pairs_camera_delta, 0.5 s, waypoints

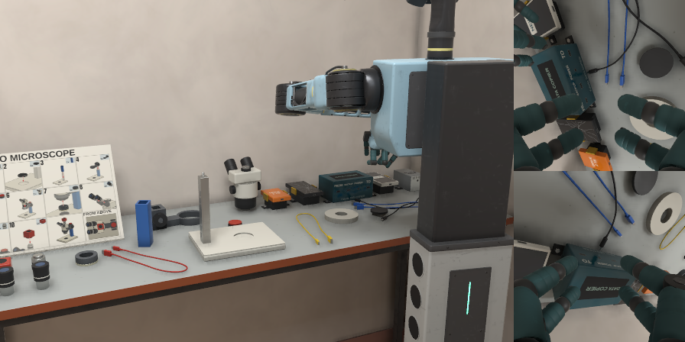R 447 -39 1954, -45 89 4, -56 -24 -80, 42, tips 19 -29 131, 19 29 131, -19 29 131, -19 -29 131. L 386 -31 1812, -5 75 67, 4 67 -74, 29, tips 19 23 109, 19 -23 109, -19 -22 109, -19 22 109. Base. Camera 607, -1 -97 -25

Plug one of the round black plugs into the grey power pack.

R: position x=+9 y=-15 z=+21 rotation rx=+3.8 ry=+1.8 rz=-3.1 grip=+1 thumb thumb_x=+0 thumb_y=+0 thumb_z=+0 index index_x=+0 index_y=+0 index_z=+0 middle middle_x=+0 middle_y=+0 middle_z=+0 ring ring_x=+0 ring_y=+0 ring_z=+0 | L: position x=+43 y=+43 z=-99 rotation rx=-13.3 ry=-27.3 rz=-12.1 grip=-1 thumb thumb_x=+0 thumb_y=+0 thumb_z=+0 index index_x=+0 index_y=+0 index_z=+0 middle middle_x=+0 middle_y=+0 middle_z=+0 ring ring_x=+0 ring_y=+1 ring_z=+0
